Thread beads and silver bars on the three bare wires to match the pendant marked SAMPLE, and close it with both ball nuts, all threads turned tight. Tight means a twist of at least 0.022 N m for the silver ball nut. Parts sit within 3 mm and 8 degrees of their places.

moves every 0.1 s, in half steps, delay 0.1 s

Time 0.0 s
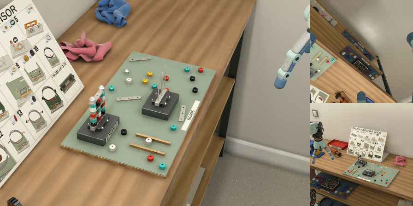C538 R578617428499600500494500400142t500418647i571541647m429541647e665540430

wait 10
B503499498
B512495492
B524490484
B535485476
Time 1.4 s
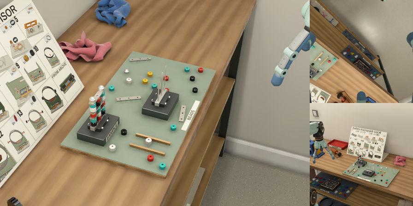C538 R576616430499600500492500400142t500418647i571541647m429541647e663540431

B544481469
B552478464
B556476462
B557475460
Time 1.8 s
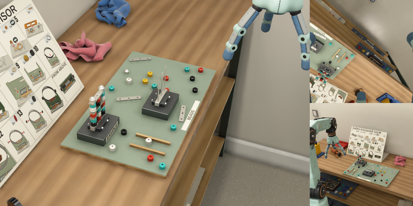C538 R553617453499600500481500402142t500418647i571541647m429541647e639540444

B557475460
B553476463
B548479466
B540482471
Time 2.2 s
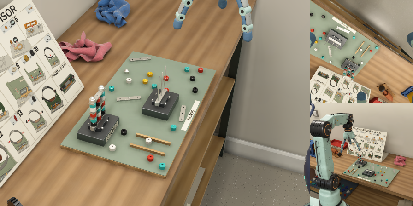C538 R535617476499600500471500404142t500418647i571541647m429541647e623540456

B531487478
B520492486
B508497494
hold
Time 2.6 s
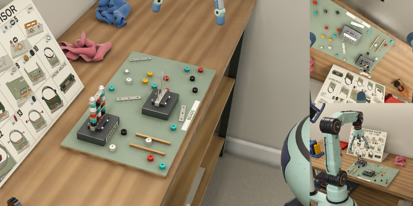C538 R526617489499600500466499406142t500418647i571541647m429541647e611540466

hold
hold
hold
hold
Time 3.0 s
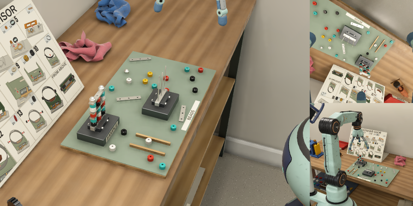C538 R527617489499600500466500406142t500418647i571541647m429541647e611540466

hold
hold
R492518500500504500500t500511500i491495500m509495500
R479540501500510500500t500512500i490494500m510494500
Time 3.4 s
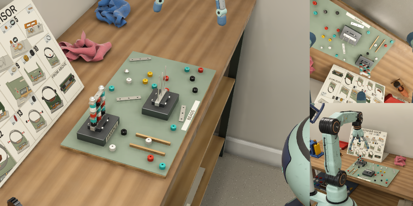C538 R527617489499600500465500406142t500419647i570541647m430541647e611540466

R469562500500514500500t500511500i491495500m509495500
R465578499500518500500t500507499i491495499m509495499
R467586499500520500500t500506500i491495500m509495500
R472586497500520500500t500505500i491495500m509495500
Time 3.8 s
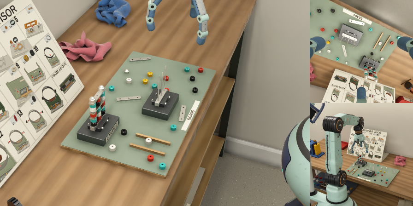C538 R520632489500600500454500411116t500433647i557533647m443533647e602541468

R475586493500520500500t500506500i490494500m510494500
R479582492500520500500t500507500i490494500m510494500
R485568494500516500500t500508500i492495500m508495500
R491546495500510500500t500508500i496498500m504498500
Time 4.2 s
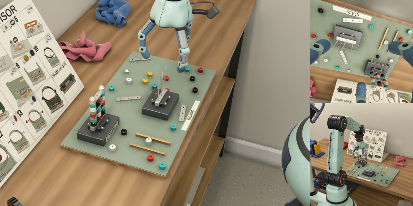C538 R515652487501600500441500420090t500442647i544525647m456525647e587545471

R497522497501506502500t500508500i497499500m503499500
Rt500497500i498499500m502499500
R502500501500500500500t500500499i492495499m508496499
Rt500501500i499499500m501499500
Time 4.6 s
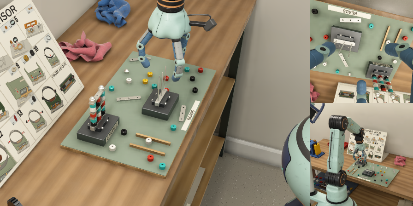C538 R514655487500600500438500421084t500446647i541524647m458524647e586545471

Rt500507500i496498500m504498500
R499498502i495497500m505497500
R500498508t500512500i490494500m510494500
R501500519t500512500i490494500m510494500
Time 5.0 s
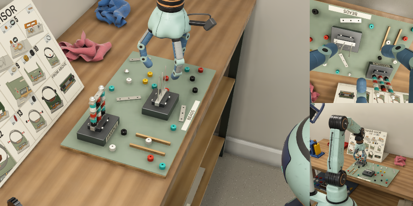C538 R514655488500600500439500421067t500454647i534520647m466520647e585545472

R501502534500502500500t500512500i490494500m510494500
R501502548t500512500i489494500m510494500
R502504563500504500500t500512500i491495500m509494500
R503508573500504500500t500512500i495497500m505497500
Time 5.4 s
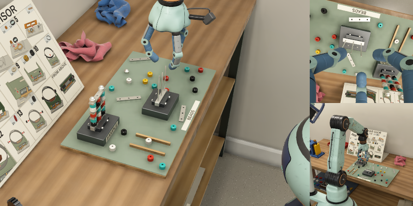C538 R515655496500600500438500422041t500468647i523513647m477514647e585546473

R503522582500504500500t500506500i497498500m504498500
R501536587502504501500i499499500m501500500
R502548585502504501500t500503499i494497498m506497498
R503558582500504500500t500501500i499500500m501499500
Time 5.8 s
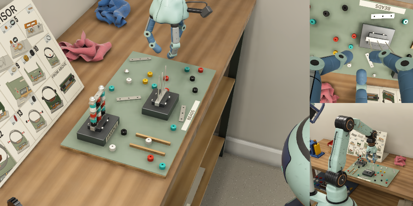C538 R515663517500600500435500424027t500477647i518510646m482511646e577550482

R503566571502504501500t500502500
R502570561502504501500m498501501
R503568544
R502564530502502501500
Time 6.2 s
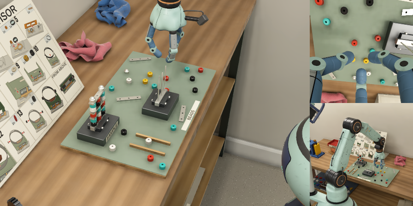C538 R516678530500600499433500426026t500479647i518511647m482510647e569558492

R500556515
R501546504
R500532500
R500520500500500500500
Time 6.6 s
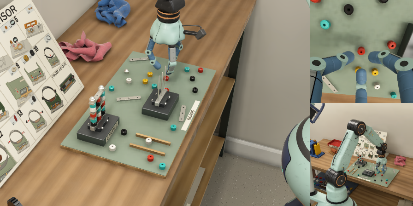C538 R516688532500600500432500426026t500479647i518511647m482511647e564563496

R501510498
hold
hold
hold
R504514501
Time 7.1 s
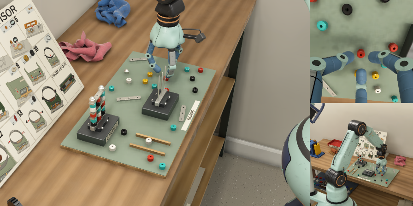C538 R516689532500600500432500426026t500479647i518511647m482511647e564563497

R508528500
R506528500
R502522499
R500512500
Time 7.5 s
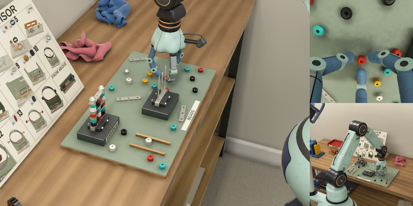C538 R517694532500600500432500426026t500479647i518511647m482511647e562565498

hold
hold
Rt500505500i496497500m505497500
hold
Rt500505500i495497500
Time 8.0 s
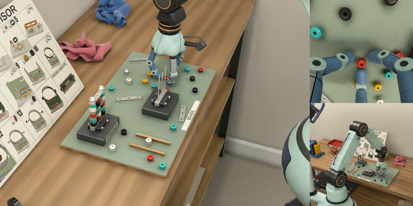C538 R517695532500600500432500426025t500480647i517510647m482510647e561566498

Rt500505500i495497500m505497500
Rt500505500i495497500m505497500
Rt500505500i495497500m505497500
Rt500501499i497499498m503498498
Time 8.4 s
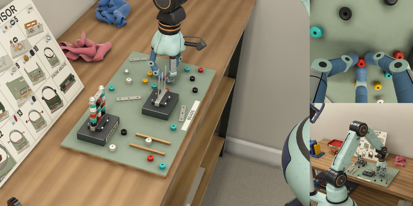C538 R517695532500600500432500426012t500487647i512507647m487507648e561566498

R500502500t500504497i493496495m507496495
Rt500508495i490494493m511494493
Rt500509495i489494493m512493493
R500496500t500508496i490494495
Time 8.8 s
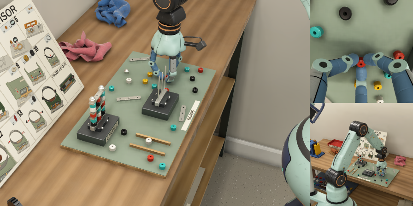C538 R517695532500600500432500426009t500487646i511506646m488507646e561566498

R500472500i490495495
R501442498
R498422491500502500500
R496414482500504500500
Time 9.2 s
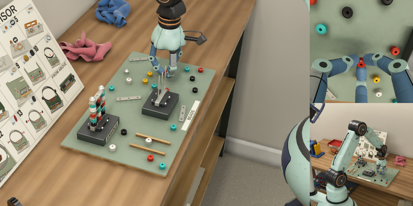C538 R517686532500600500432500426009t500488646i511506646m488506646e566560495

R493414465500506500500
R492418446500508500500
R490430429500510500500
R488444420498510499500
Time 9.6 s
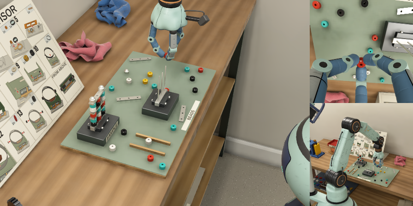C538 R516670524500600501429500429009t500488646i511506646m488506646e573553487

R488462416499510498500
R487478418500508500500
R492500438498506499500
R494514459
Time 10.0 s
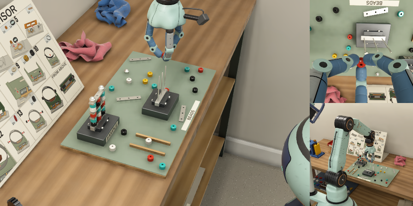C538 R513661504500600501424500435009t500488646i511506646m488506646e579548477

R496516482
hold
R500502500
hold
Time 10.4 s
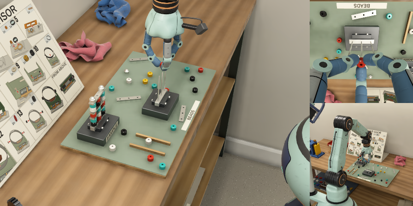C538 R512663501500600500423500436009t500488646i511506646m488506646e578549477

hold
R500506500
R502512499
hold
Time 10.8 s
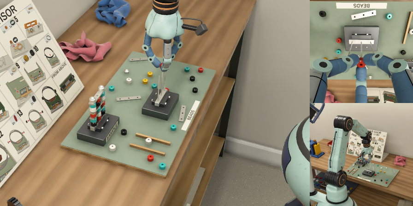C538 R512664501500600500423500436009t500488646i511506646m488506646e577549477

R502504499
R501508498
R500512500
R500512500
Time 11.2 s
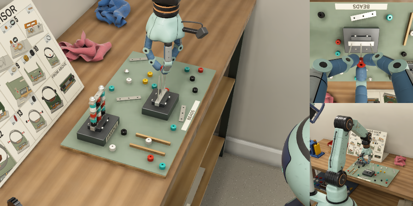C538 R513666500500600500423500436009t500488646i511506646m488506646e576550478

R500510500
hold
hold
hold
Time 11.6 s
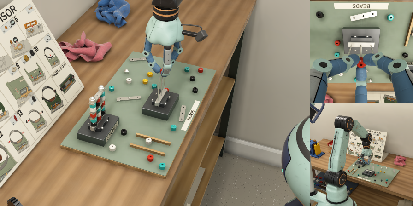C538 R513668500500600500423500436009t500488646i511506646m488507646e576550478

R500520500
R500540500
R500554500
R502560501
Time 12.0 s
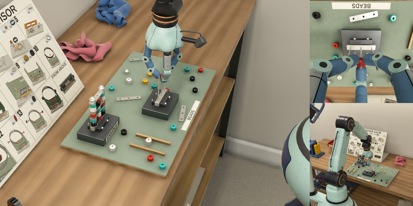C538 R512675500500600500423500436009t500488646i511506646m488506646e571553479

R502558501
R500546500
R501526498
hold
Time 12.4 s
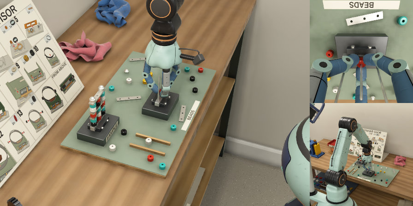C538 R513685501501600500423500436009t500488646i510506646m488506646e566556481

hold
R502500501
Rt500506497i492497496m509495495
Rt500502499i497499499m503498499
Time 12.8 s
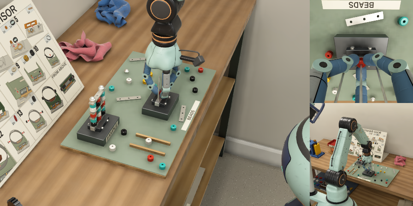C538 R513685500500600500423500436009t500488646i510506646m488507647e566556481

Rt500499500i501500500m499500500
R500500500t500497500i503501500m498501500
Rt500495500i505502500m496502500
Rt500492500i507504500m494504499
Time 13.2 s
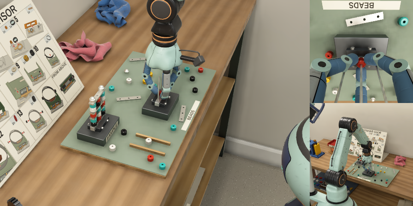C538 R513685500500600500423500436015t500484646i513507646m485508647e566556481

Rt500494500m495503499
Rt500497501m498502500
hold
hold
R500496500
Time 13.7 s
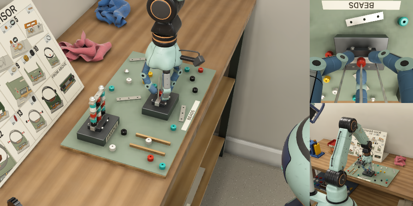C538 R513685500500600500423500436027t500479647i519511646m481511647e566556481

R500478500
R500460500
R500444500
R500432500
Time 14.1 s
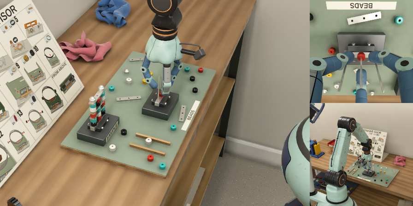C538 R513677500500600500423500436027t500479647i519511646m481511647e571553480

R500426500
R503430503
R527452522500502500500
R551476541500504500500
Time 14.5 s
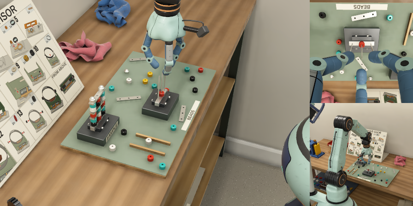C538 R514663501500600500423500436027t500479647i519511646m481511647e578549477

R567508551500506500500
R570536554500508500500
R562558548501510498500
R554570539501510498500
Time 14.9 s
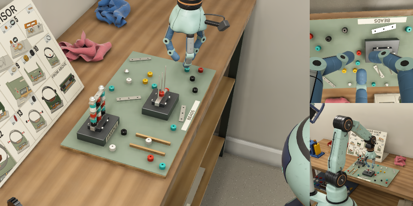C538 R528667512499600499420499440027t500479647i519511646m481511647e584547479

R544580530502508499500
R529580522502508501500
R515566512500506500500
R507546504500504500500
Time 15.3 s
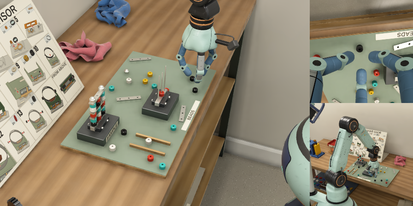C538 R537686519500600499416500446027t500479647i519511646m481511647e576552488

R502524501
R500508500
hold
hold
R500514500
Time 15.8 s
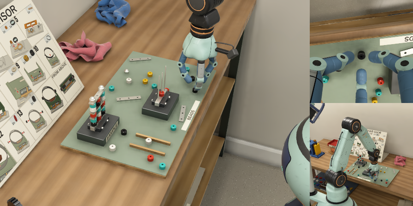C538 R537689519500600500416500446027t500479647i519511646m481511647e574554490

R501530498
R500530500
R500522500
R500512500
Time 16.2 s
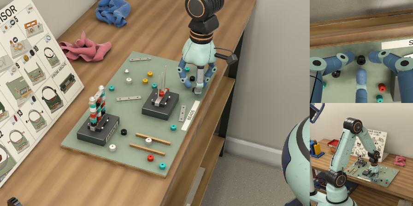C538 R537694519500600500416500446027t500479647i519511646m481511647e570557492

hold
hold
Rt500506500i496498500m504497500
hold
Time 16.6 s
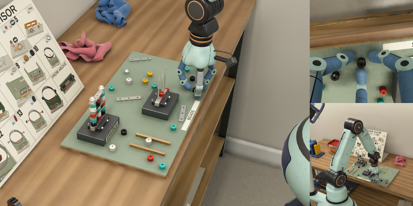C538 R537695519500600500416500446026t500479647i519511646m482511647e570557492

Rt500506499i496498500m505497500
Rt500507499i496498500m505497500
Ri496498500m505498500
Rt500505500i496498500m505498500
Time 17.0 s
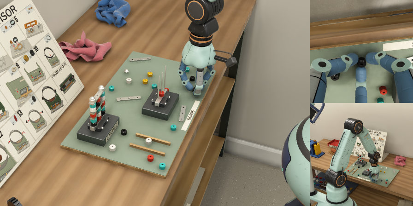C538 R537695519500600500416500446014t500487646i514508647m486507647e570557492

Rt500499500i495497500m503499500
Rt500502499i496498498m505498498
Rt500506497i493495495m509495495
Rt500510495i490494493m513493492
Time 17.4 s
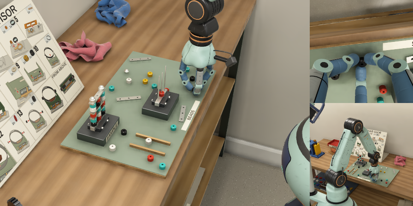C538 R537695519499600500416500446010t500488647i512507647m487506647e570557492

R502486499
R502458499t500508496m511494494
R497432497500502500500
R488416491501506498500
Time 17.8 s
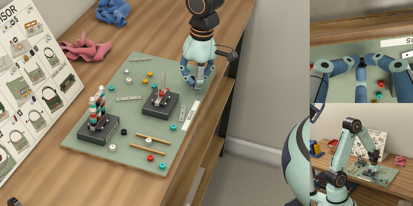C538 R537689519500600500416500446009t500489646i512506646m488506646e573555490

R475410479501512498500
R459416466500520500500
R446430454500526500500i490497495
R437442443500528500500
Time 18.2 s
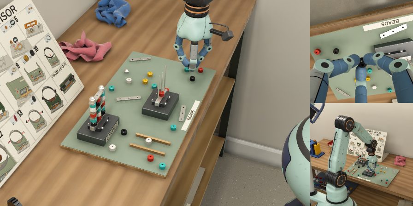C538 R528668511500600500409500459009t500489646i512506646m488506646e584547479

R431456440500526500500
R430470438498526499500
R440486446498520499500
R455500459499512502500i491492494
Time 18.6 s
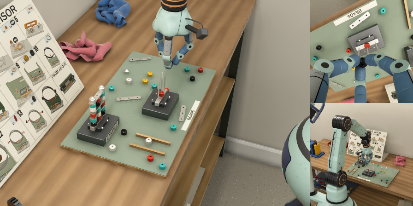C538 R515661499501600500403501475009t500489646i511509646m488504646e582547476

R472506474499506502500
R490506491
Rm510498495
hold
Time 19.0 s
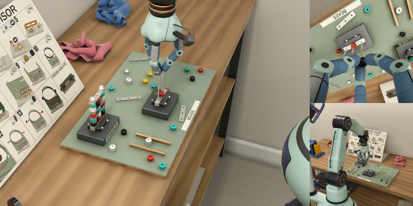C538 R510662495500600500402500479008t500489646i512508646m489504646e578549475

R500500500
hold
hold
R501510502i490491494m509498496
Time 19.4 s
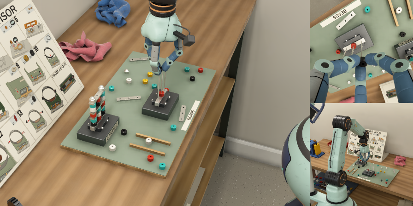C538 R510662495500600500402500479008t500489646i512508646m489504645e578549475

R503520503
R503516503
R502506501
R500502500
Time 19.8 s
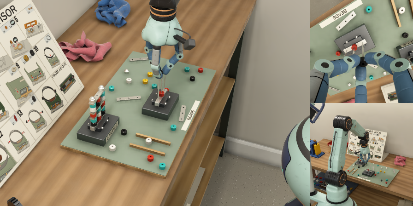C538 R511665495500600500402500479008t500489646i514506646m490505645e577549476

R500504500
R500506500
R500508500
hold
